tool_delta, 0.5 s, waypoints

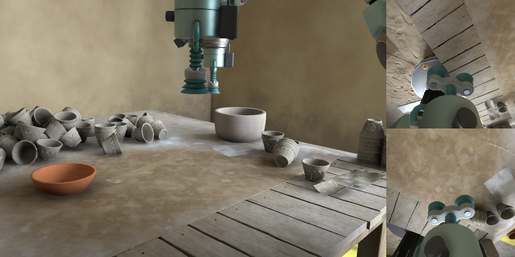R 51 115 941, 0 100 0, 0 0 100, 40. L 3 54 456, 0 100 0, 0 0 100, 40. Camera 323, 0 22 98, 100 -2 0

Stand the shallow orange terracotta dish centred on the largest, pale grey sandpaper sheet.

R500500551 L499500551
